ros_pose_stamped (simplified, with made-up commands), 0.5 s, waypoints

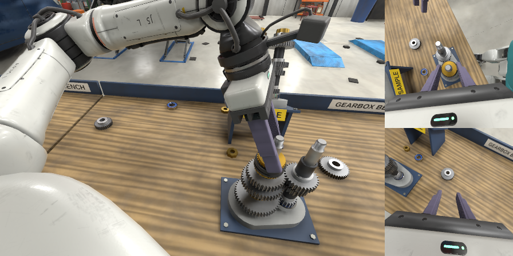R 593 -175 146, 33 45 -83, 81 -58 0, 47. L 410 88 195, 14 -44 -89, -95 -30 0, 49. Base. Head 40 40. Camera 135 55 454, 58 49 -65, 65 -76 0
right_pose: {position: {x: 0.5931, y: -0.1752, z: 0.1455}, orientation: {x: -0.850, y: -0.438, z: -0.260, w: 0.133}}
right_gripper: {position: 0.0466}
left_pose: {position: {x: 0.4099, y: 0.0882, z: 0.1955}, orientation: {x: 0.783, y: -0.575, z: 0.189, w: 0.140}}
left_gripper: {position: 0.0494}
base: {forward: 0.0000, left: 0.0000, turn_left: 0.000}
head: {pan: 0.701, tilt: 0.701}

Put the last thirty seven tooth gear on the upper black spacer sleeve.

right_pose: {position: {x: 0.5990, y: -0.1650, z: 0.1386}, orientation: {x: -0.850, y: -0.442, z: -0.255, w: 0.133}}
left_pose: {position: {x: 0.4050, y: 0.1002, z: 0.1975}, orientation: {x: 0.784, y: -0.575, z: 0.188, w: 0.140}}
left_gripper: {position: 0.0644}
